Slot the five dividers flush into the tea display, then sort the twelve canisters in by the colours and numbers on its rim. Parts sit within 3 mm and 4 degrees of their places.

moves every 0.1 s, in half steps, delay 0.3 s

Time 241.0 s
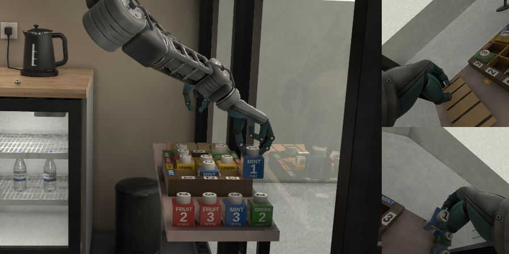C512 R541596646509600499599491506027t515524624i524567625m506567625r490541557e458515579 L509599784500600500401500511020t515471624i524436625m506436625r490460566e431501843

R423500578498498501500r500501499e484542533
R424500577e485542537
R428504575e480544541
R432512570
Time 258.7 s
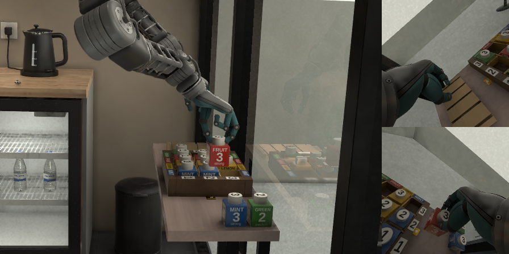C512 R521596665508600499599492508027t514526624i524567626m506569625r489543556e454521582 L509599784500600500401500511020t515471624i524436625m506436625r490460566e431502843

R518500607500502500500e530552596
R517500608e530544599
R517500608500502500500e529536601
R516504603e525526599
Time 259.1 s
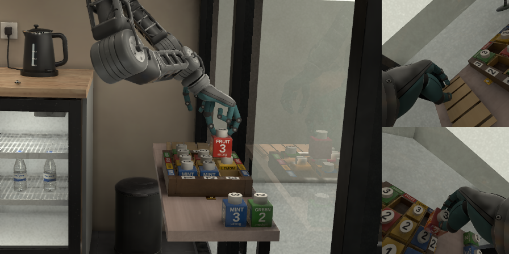C512 R525596689508600499599492507027t514526624i524567626m506569625r489543556e459536601 L509599784500600500401500511020t515471624i524436625m506436625r490460566e431502843

R515510592e521516590
R509526565
R506540537
R503544515
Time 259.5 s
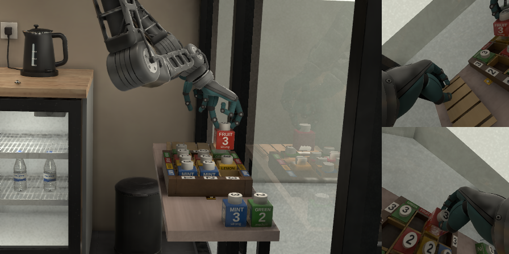C512 R529597712508600498600492505027t514526624i524567626m506569625r489543556e466544624 L509599784500600500401500511020t515471624i524436625m506436625r490460566e431501843

R501540504
R499524498
hold
hold
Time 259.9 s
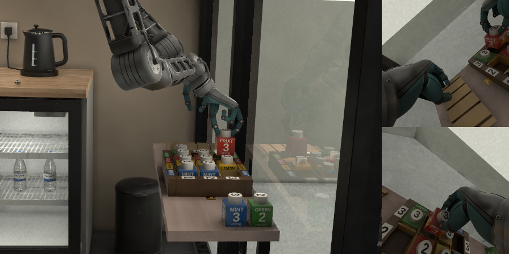C512 R530605719508600498600492505027t514526624i524567626m506569625r489543556e467546634 L509599784500600500401500511020t515471624i524436625m506436625r490460566e431501843

hold
R500500500
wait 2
R498506501502504499500
R498514501
R498518501502504499500
